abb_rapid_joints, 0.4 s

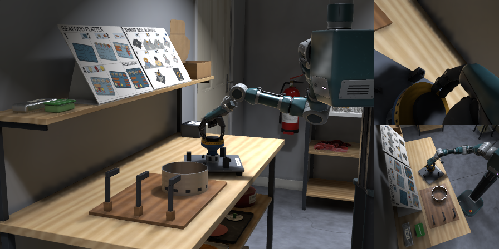R joints -25 41 41 102 45 -62 -7, 362 -567 963, 0 -14 -99, 96 -27 4, 58, tips 14 9 124, 24 83 126, 6 82 126, -10 42 56, -22 41 51. Torso joints 833. Base. Camera 590 1384 1390, -6 -98 -19, -100 6 0
MoveAbsJ [-25.3,40.8,41.0,102.3,44.6,-62.5,-7.1], vmax, fine, tool0;
g_MoveTo 58.3;
Set_thumb [14.5,9.2,124.4];
Set_index [23.9,82.5,125.7];
Set_middle [6.3,82.5,125.8];
Set_ring [-10.2,42.4,55.7];
Set_little [-21.9,41.3,50.8];
Set_torso [833.4];
Set_base [0.0,0.0,0.0];

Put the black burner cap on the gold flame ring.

MoveAbsJ [-25.6,40.7,41.3,102.5,44.8,-62.5,-7.3], vmax, fine, tool0;
g_MoveTo 78.0;
Set_thumb [15.2,-3.3,123.5];
Set_index [23.9,92.0,124.7];
Set_middle [6.3,91.9,124.8];
Set_ring [-10.1,40.7,64.8];
Set_little [-21.2,39.5,58.2];
